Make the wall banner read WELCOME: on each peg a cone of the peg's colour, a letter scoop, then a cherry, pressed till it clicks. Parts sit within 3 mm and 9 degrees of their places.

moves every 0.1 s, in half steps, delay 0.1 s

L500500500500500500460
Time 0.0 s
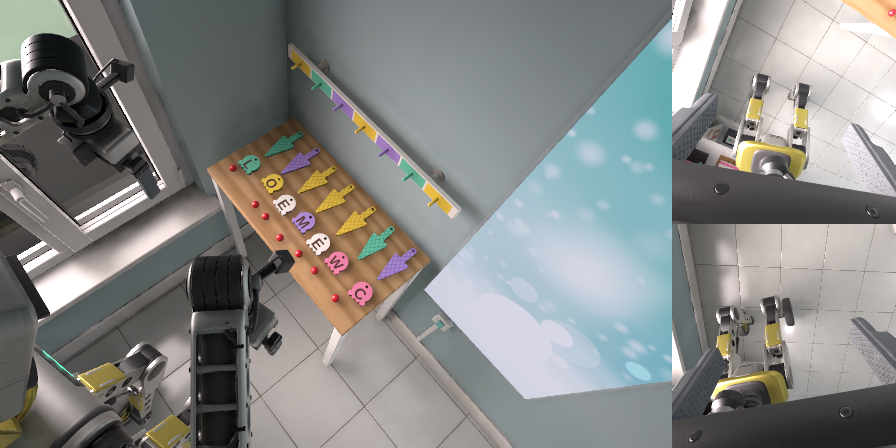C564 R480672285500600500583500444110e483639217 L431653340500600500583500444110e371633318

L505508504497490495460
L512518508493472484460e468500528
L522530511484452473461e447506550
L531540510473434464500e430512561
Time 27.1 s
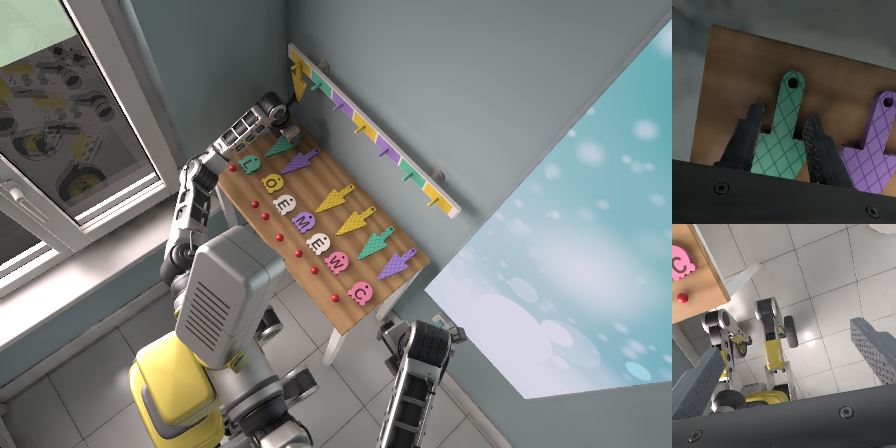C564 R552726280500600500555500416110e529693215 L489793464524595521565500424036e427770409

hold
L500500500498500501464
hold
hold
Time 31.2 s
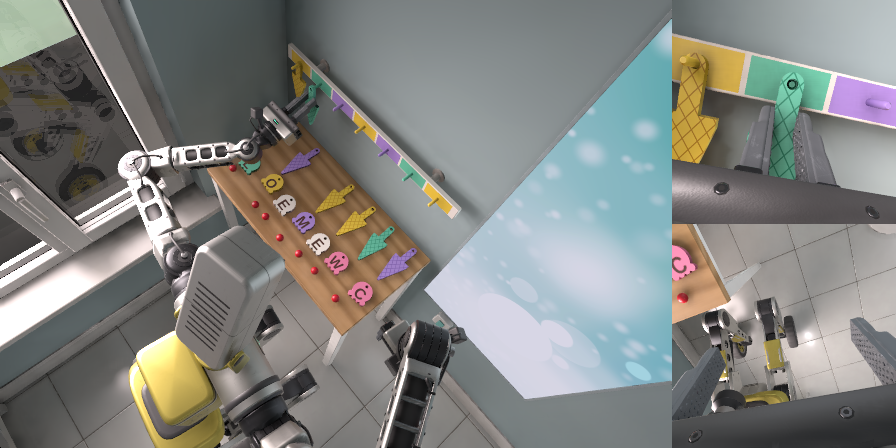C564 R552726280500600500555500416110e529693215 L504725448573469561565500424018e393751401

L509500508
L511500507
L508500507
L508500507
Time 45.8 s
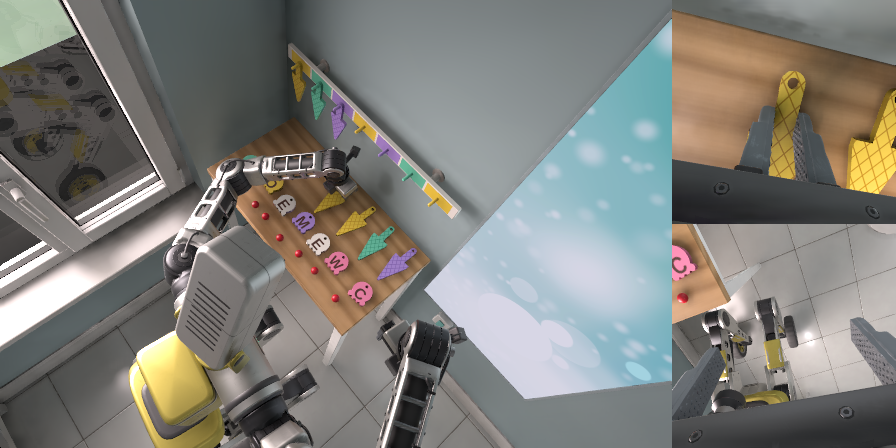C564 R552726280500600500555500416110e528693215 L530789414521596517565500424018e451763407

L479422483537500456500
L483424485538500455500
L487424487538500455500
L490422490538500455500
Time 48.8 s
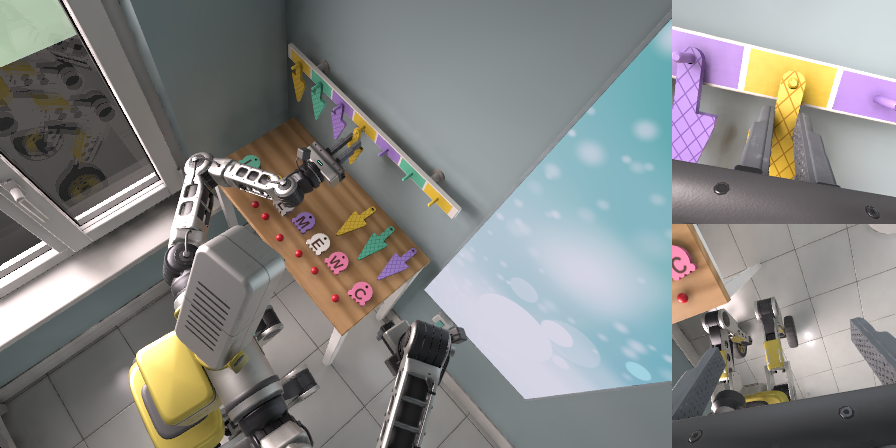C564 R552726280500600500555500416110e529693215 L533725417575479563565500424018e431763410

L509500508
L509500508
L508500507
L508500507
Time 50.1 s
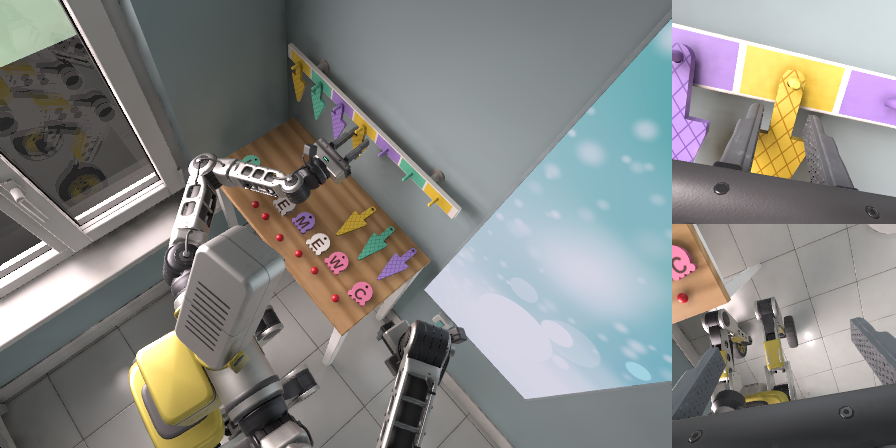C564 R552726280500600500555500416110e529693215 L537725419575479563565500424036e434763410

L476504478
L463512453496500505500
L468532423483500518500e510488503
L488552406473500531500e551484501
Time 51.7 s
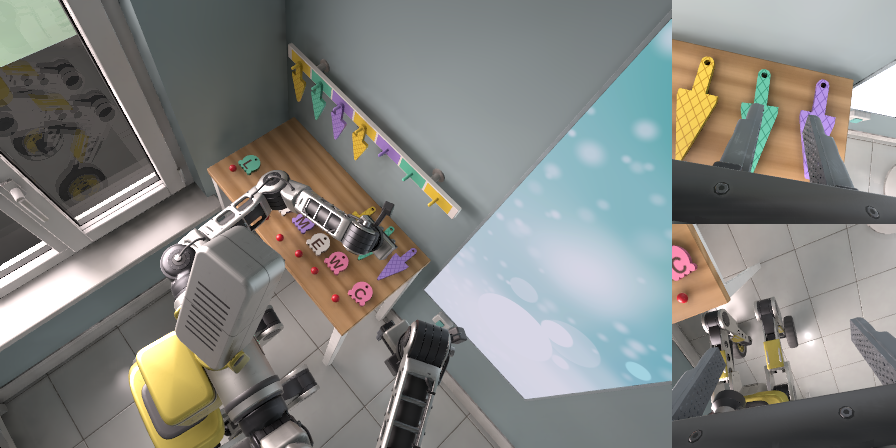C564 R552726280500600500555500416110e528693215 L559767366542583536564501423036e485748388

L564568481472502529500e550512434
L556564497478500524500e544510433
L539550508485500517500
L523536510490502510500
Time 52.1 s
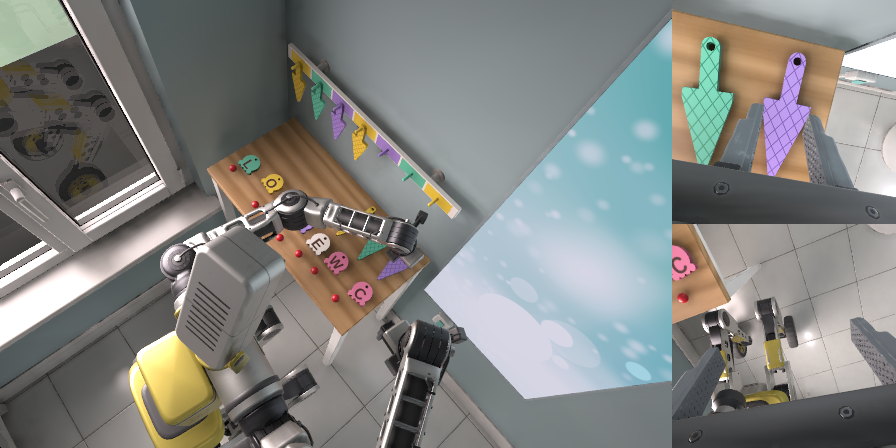C564 R552726280500600500555500416110e528693215 L572781360520596518564501423036e496748373

L510518510
L504506505
hold
hold
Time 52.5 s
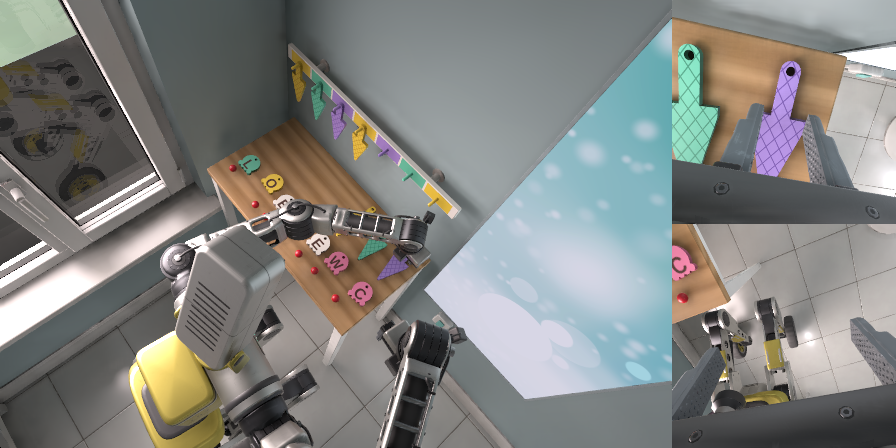C564 R552726280500600500555500416110e529693215 L575786362516598513563500422036e498749369

L502512503
L504524505
L506532505
L505532504
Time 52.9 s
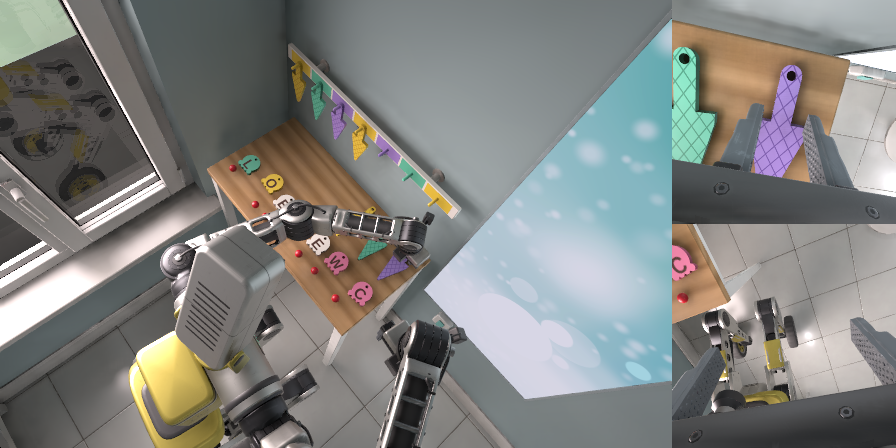C564 R552726280500600500555500416110e529693215 L576789363516598513563500422036e498750369

L504526502
L502518503
hold
hold
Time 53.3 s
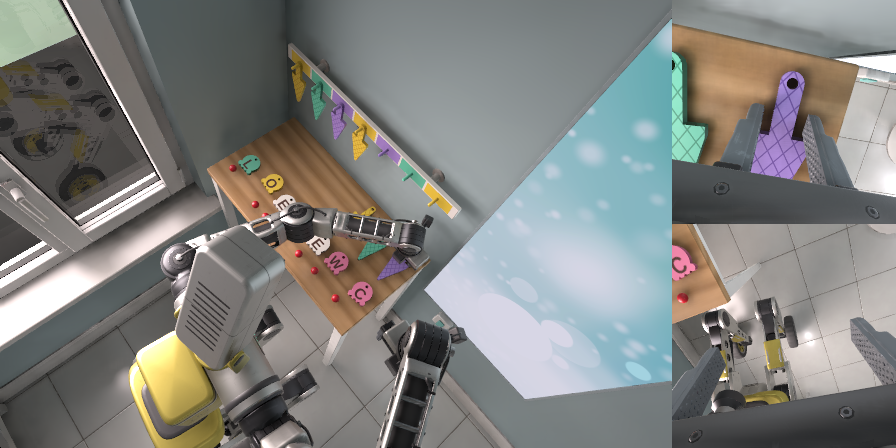C564 R552726280500600500555500416110e529693215 L577794363516598513563500422036e498753369

L500500500
hold
L500500500500500500464
hold
hold
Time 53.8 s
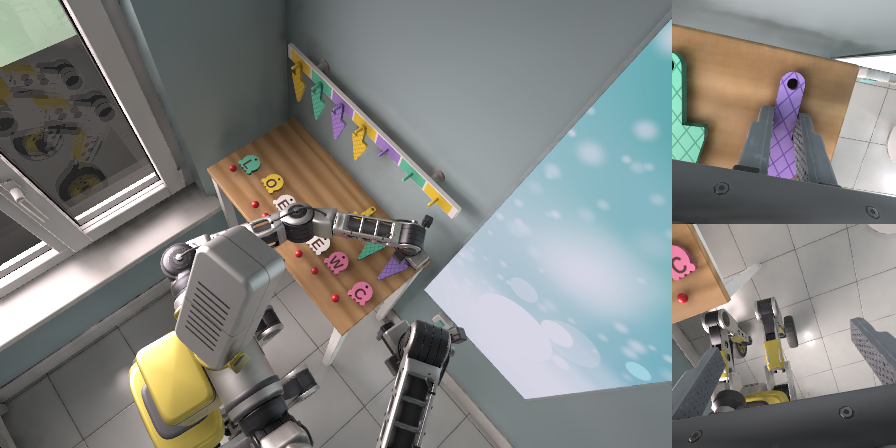C564 R552726280500600500555500416110e529693215 L577794363516598513563500422018e498753369

hold
L497496500
L491476495504500495500
L481450489507498489500
L469434493515498481500
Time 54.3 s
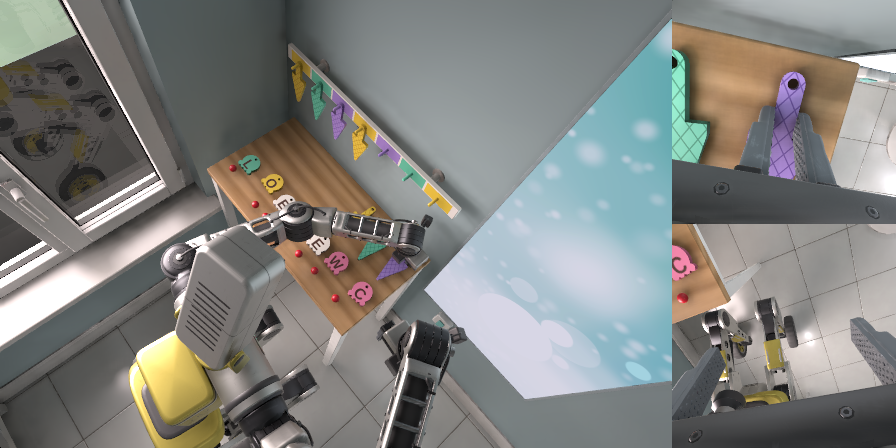C564 R552726280500600500555500416110e529693215 L576792363517597514563500422018e497753371

L459428499525500473500e461482561
L452428510530500467500e453478564
Re498498501 L448424520535500460500
L445424530537500456500
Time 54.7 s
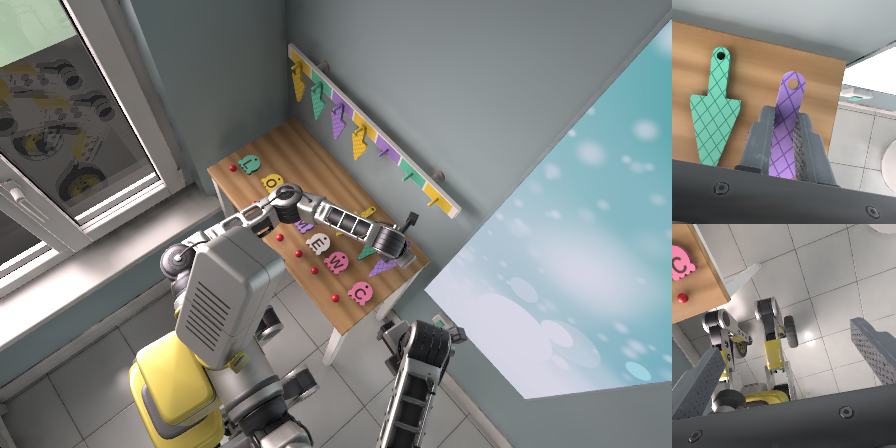C564 R552726280500600500555500416110e528694215 L568777362536589530564500423018e490749383

L445424537539500452500
L448430543540498454500
L450426546540498454500
L452424550540500454500
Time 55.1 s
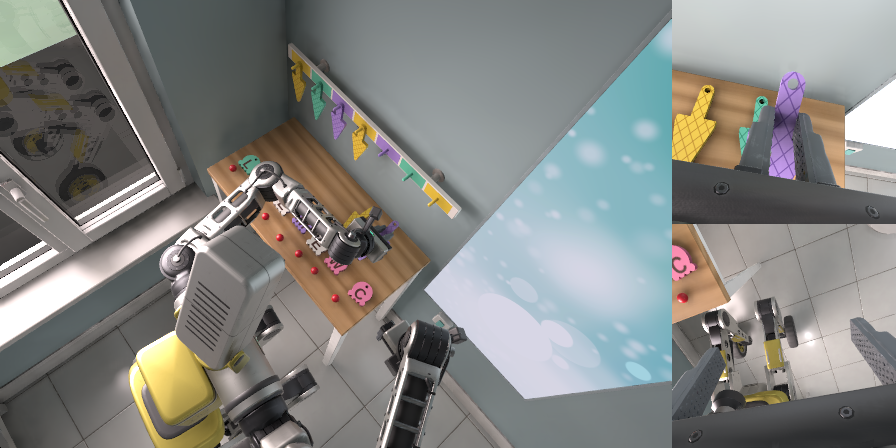C564 R552726280500600500555500416110e528693215 L556761370561560552564500423018e477745395

L455424553540500454500
L457422556539500452500
L457416559539500452500
L464414561537498456500e424496529
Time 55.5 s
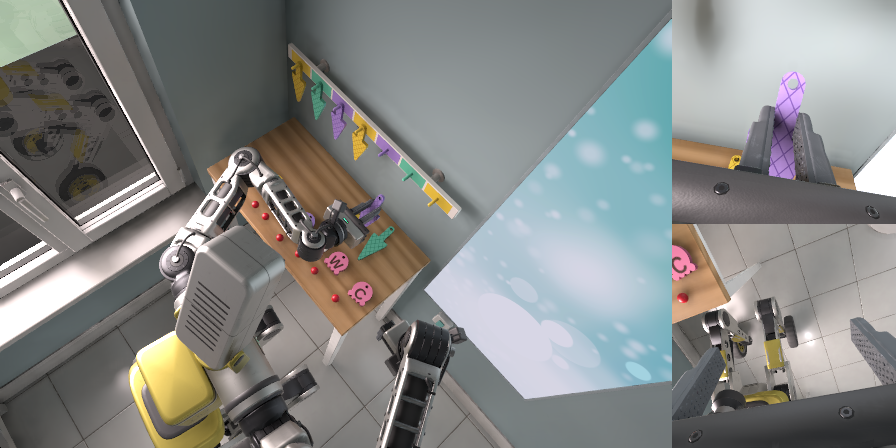C564 R552726280500600500555500416110e528693215 L546744382575518563564500423018e462744404

L479418562532498463500e435494520
L495432552524500472500
L509458538512500486500
L514480522505500496500
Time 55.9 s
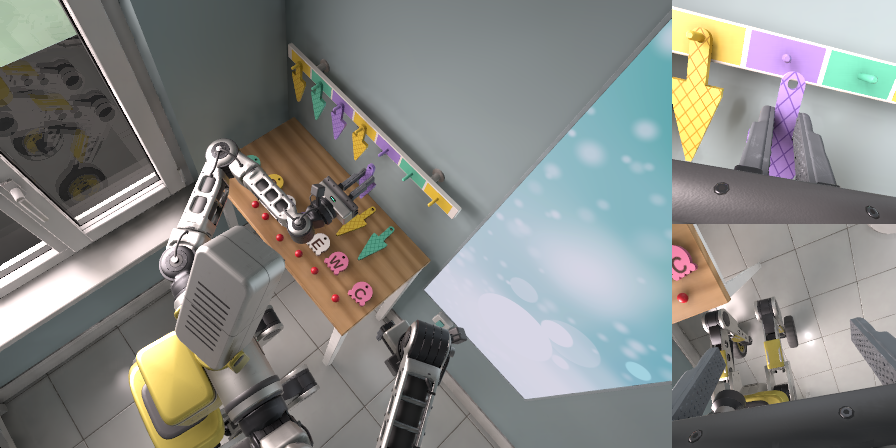C564 R552726280500600500555500416110e528693215 L541728394575482564565500424018e448743409

L509494508502500499500
hold
hold
hold
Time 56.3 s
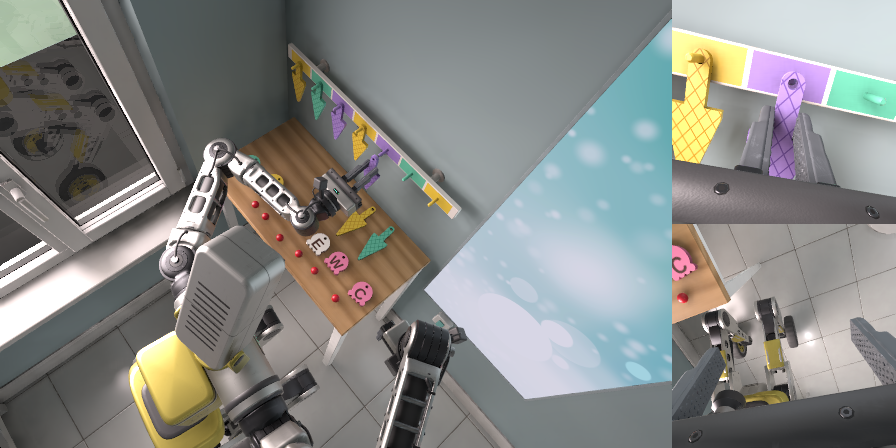C564 R552726280500600500555500416110e528693215 L543725397575479563565500424018e447743409

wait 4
L504500502
L508498507
L509498508
L509500508
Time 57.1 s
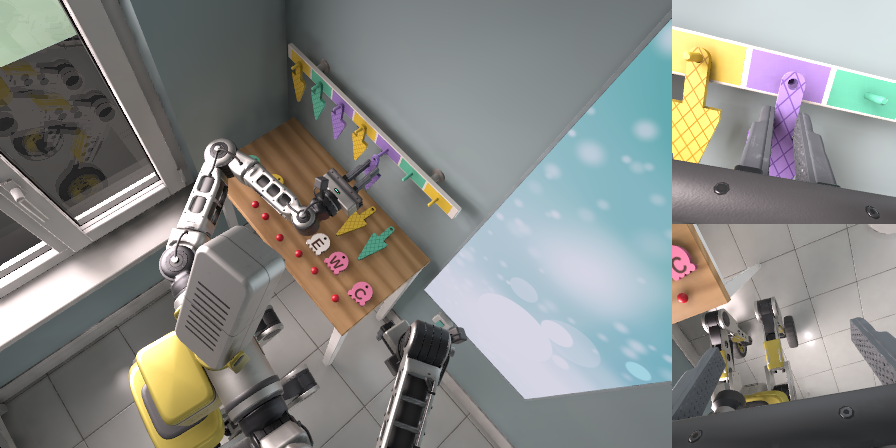C564 R552726280500600500555500416110e528693215 L544725397575479563565500424018e448744409

L509500505
L508500507
L509502508500500500500
L510502510
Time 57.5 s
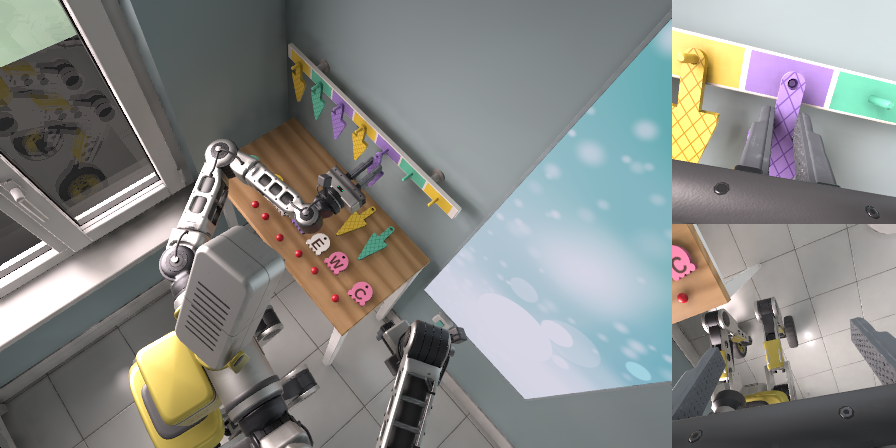C564 R552726280500600500555500416110e528693215 L546725399575479563565500424018e448744409

L511500507
L511500507
L509502508
L509502508
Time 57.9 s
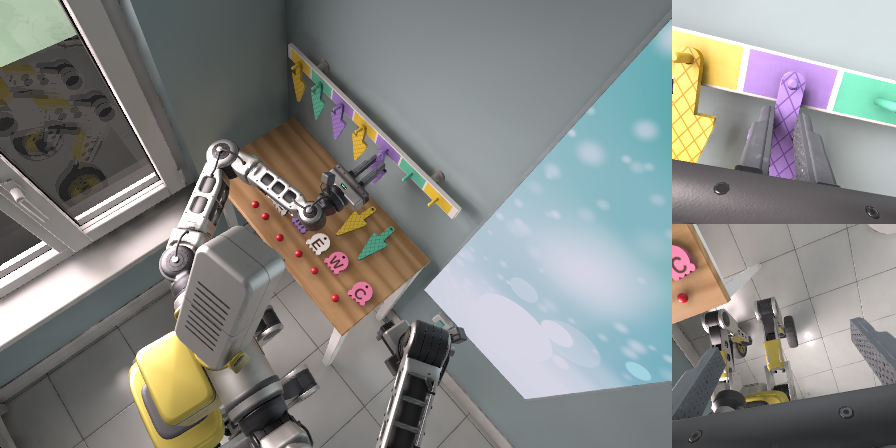C564 R552726280500600500555500416110e528693215 L548725401574479563565500424018e449744409

L509500508e502494499
L511500507e500492500
L508500507
L505500504
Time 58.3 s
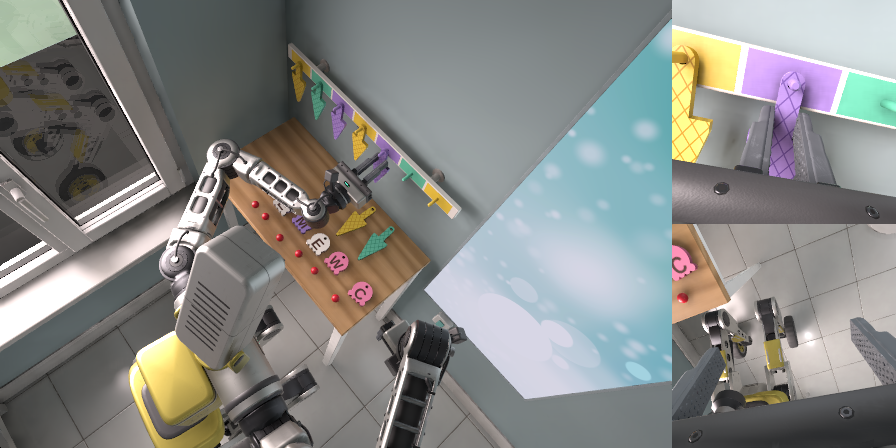C564 R552726280500600500555500416110e528693215 L550725402575479563565500424018e450743408

hold
hold
hold
L500502500500500500518
hold
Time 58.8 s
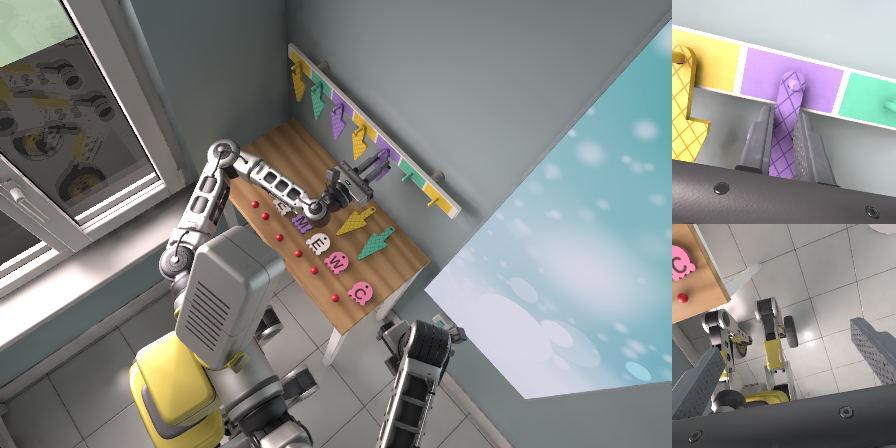C564 R552726280500600500555500416110e528693215 L550725403574479563565500424018e450743408

L500500500
hold
L490500490498500501500
L470504475495500504500
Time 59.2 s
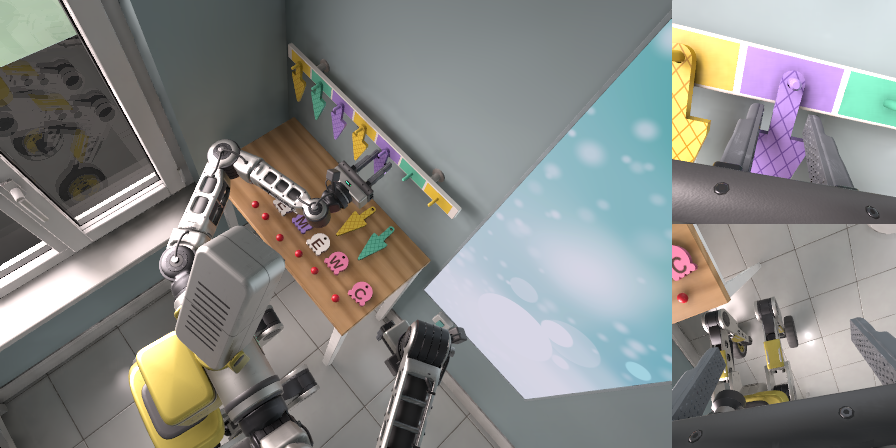C564 R552726280500600500555500416110e528693215 L550725403575479563565500424036e450744408

L456520456488500514500
L452544438475500530500e505482496
L466562433464498538500e525474490
L488576439460498543500
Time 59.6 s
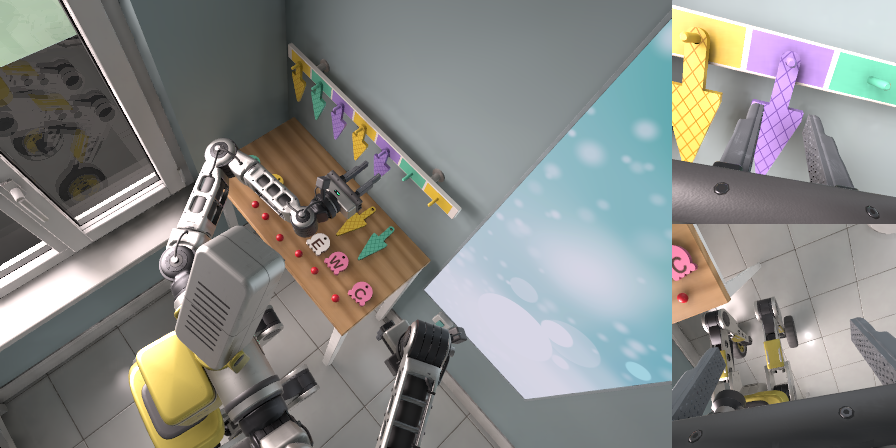C564 R552726280500600500555500416110e528693215 L542730394576494564565499424036e449742408

L508584448459498545500
L517584457459498545500
L525582463459498545500
L528582468458500548500e550506476
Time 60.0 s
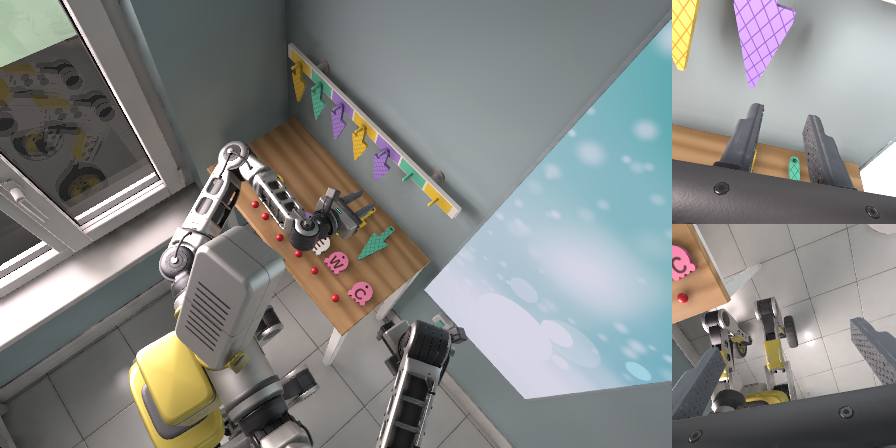C564 R552726280500600500555500416110e528693215 L542747383570537561566498425036e460741405

L532580473458500548500
L533576477459498545500
L536580485460498543500
L539580492460498543500
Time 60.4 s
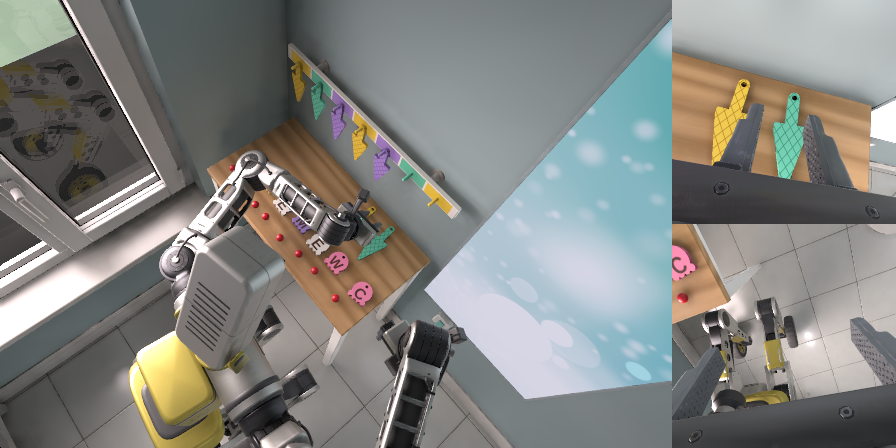C564 R552726280500600500555500416110e528693215 L549764377550574544568498427036e471743399

L538578501463498541500
L536570507467498536500
L530556512475498527500
L521538514485500517500
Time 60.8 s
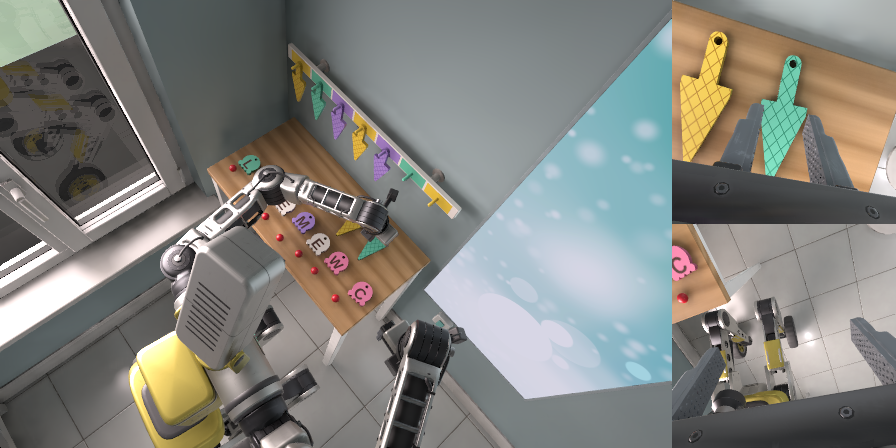C564 R552726280500600500555500416110e528693215 L557780376523595521569499428036e481749392

L511522511493500508500
hold
hold
hold
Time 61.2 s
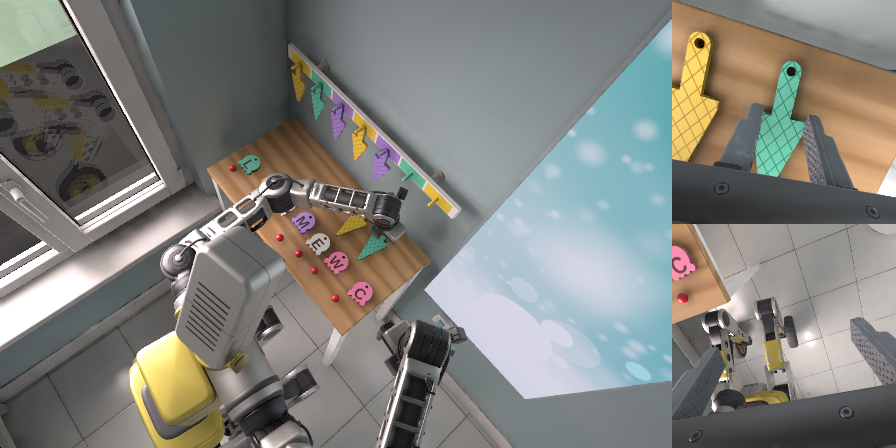C564 R552726280500600500555500416110e528693215 L560786378515598514569500428036e484751389

hold
hold
L501498502
hold
hold
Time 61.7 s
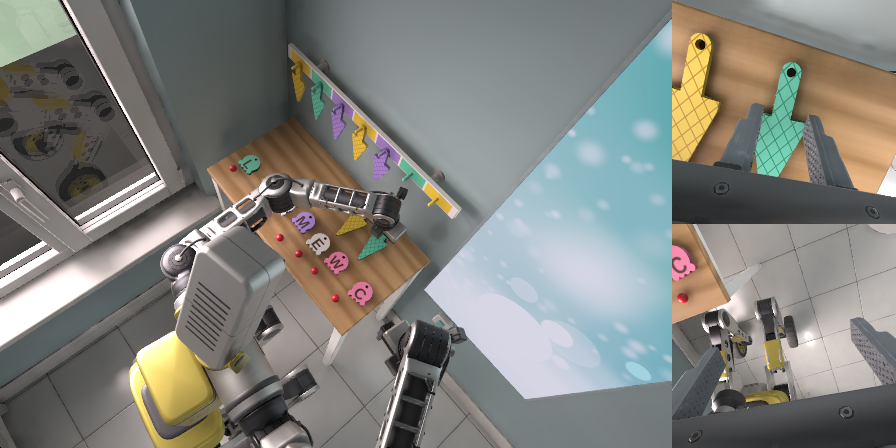C564 R552726280500600500555500416110e528693215 L560786378515598514570500428036e484750389

hold
L501512502
L502524503
L505532506
L506532505
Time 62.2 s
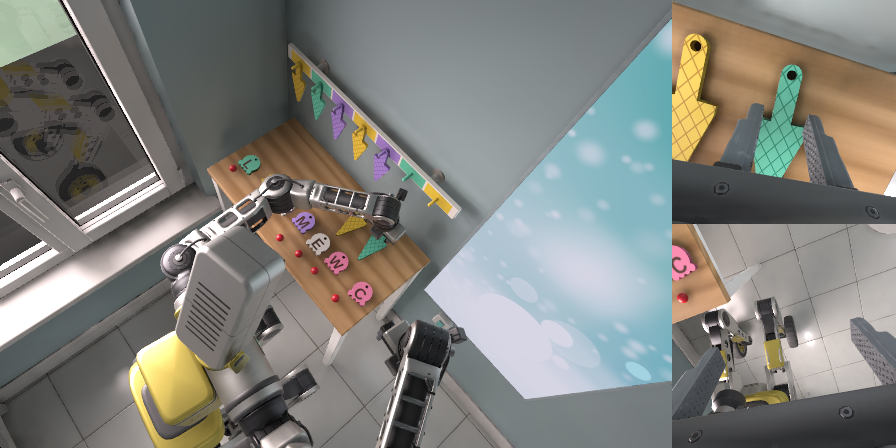C564 R552726280500600500555500416110e528693215 L561789379516598514570500428036e484752389

L505528504
L502518503
hold
L500502500
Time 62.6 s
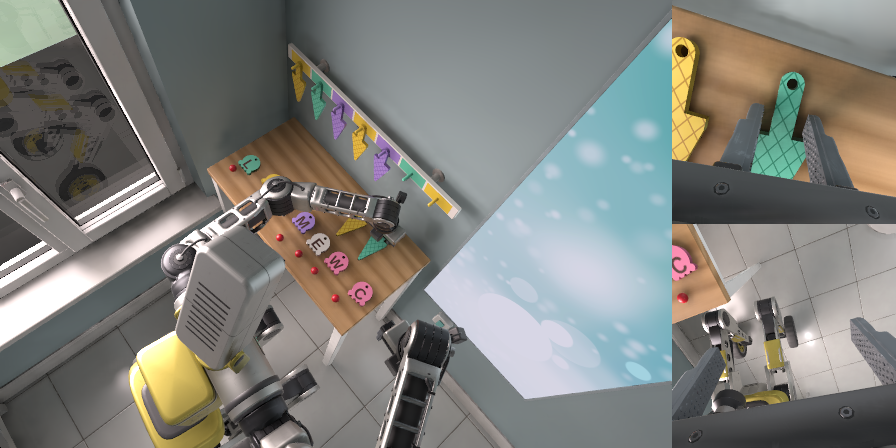C564 R552726280500600500555500416110e528693215 L561794380515598514570500428036e484755389

hold
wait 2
L499500498501500502464
hold
hold
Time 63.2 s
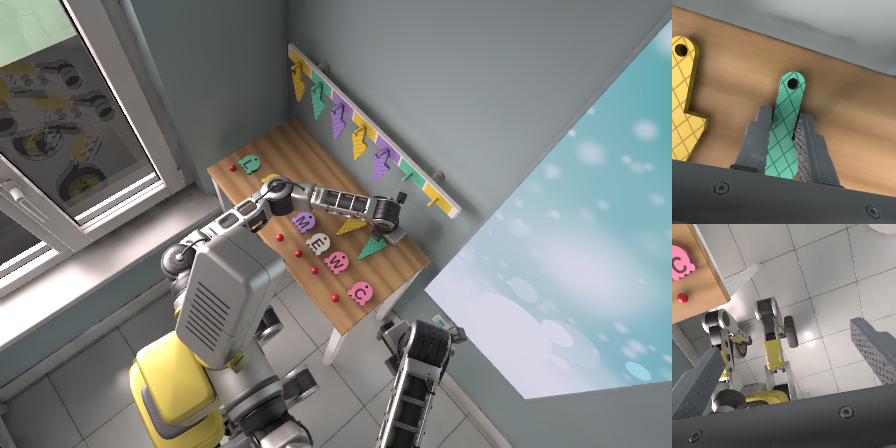C564 R552726280500600500555500416110e528693215 L561794380515598515570500428018e484755389

hold
L500496500
L494478495504500495500e490486510
L486454488510500487500e480476520
L479434486520500474500
